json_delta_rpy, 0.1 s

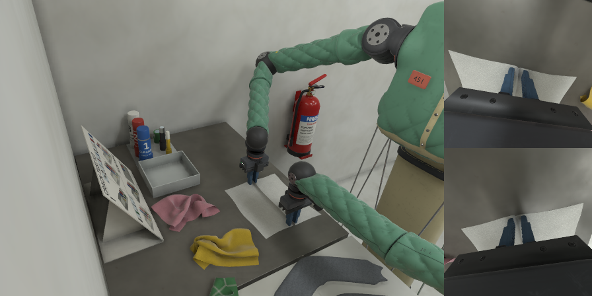R 521 -362 13, 0 0 -100, -100 3 0, 15. L 527 -108 13, 0 0 -100, 100 -3 0, 17. Base. Camera 1175 442 838, -44 -71 -55, -86 51 3

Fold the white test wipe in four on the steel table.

{"right": {"grip": 0.10}, "left": {"grip": 0.08}}
